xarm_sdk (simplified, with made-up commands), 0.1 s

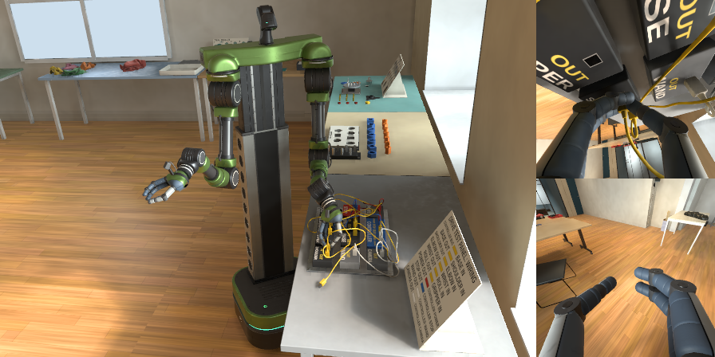R 462 -632 349, 16 -93 -34, -98 -20 8, 25, tips 0 -21 146, 12 20 147, -12 20 147. L 607 18 57, 48 -32 -82, 79 57 23, 0, tips 0 9 143, 12 3 141, -12 -15 146. Base. Camera 2089 -711 1147, -86 28 -43, 34 94 -6
right.set_servo_cartesian([462.3, -631.6, 348.9, 166.8, -69.4, -66.3])
right.set_gripper_position(165)
right.move_thumb(0.0, -21.3, 145.7)
right.move_index(11.5, 20.3, 146.6)
right.move_middle(-11.5, 20.4, 146.5)
left.set_servo_cartesian([607.4, 18.4, 56.8, 164.1, 31.9, 117.5])
left.set_gripper_position(0)
left.move_thumb(0.0, 8.7, 143.4)
left.move_index(11.5, 2.5, 140.5)
left.move_middle(-11.5, -14.8, 146.3)
base.move(0.0, 0.0, 0.0)

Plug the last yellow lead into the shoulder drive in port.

right.set_servo_cartesian([463.2, -631.8, 348.5, 166.7, -69.4, -66.2])
left.set_servo_cartesian([607.3, 18.6, 46.6, 164.5, 31.2, 117.8])
left.move_thumb(0.0, -11.5, 132.2)
left.move_index(11.5, 7.5, 138.0)
left.move_middle(-11.5, 7.0, 138.0)
base.move(0.1, 0.0, 0.0)
